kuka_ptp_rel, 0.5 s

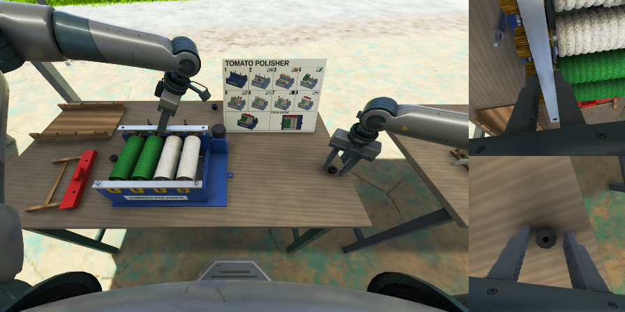R joints 84 67 -97 120 -98 80 -96, 493 -377 17, 0 0 -100, -51 -86 0, 48. L joints 108 29 -113 105 93 -101 -18, 583 251 154, 0 50 -87, -100 0 0, 21. Torso joints 676. Base. Head 0 52. Camera 131 -1 566, 61 0 -79, 0 -100 0

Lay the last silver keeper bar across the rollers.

R: PTP_REL {A1 -0.04, A2 -0.14, A3 0.01, A4 0.07, A5 -0.05, A6 0.01, A7 0.21}
L: PTP_REL {A1 -0.02, A2 0.22, A3 -0.01, A4 0.18, A5 -0.10, A6 -0.01, A7 -0.01}
L: GRIP(0.1)
